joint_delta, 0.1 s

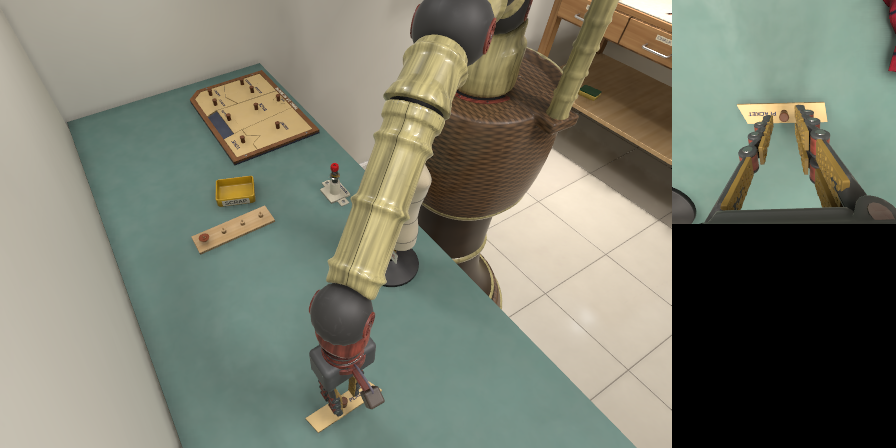R joints -36 58 19 51 1 51 120, 653 462 58, 0 1 -100, 99 11 0, 30. Torso joints 332. Base. Camera 790 725 852, -29 -59 -75, -89 45 -1

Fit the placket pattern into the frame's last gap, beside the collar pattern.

R498515501492494491510500 B500500500
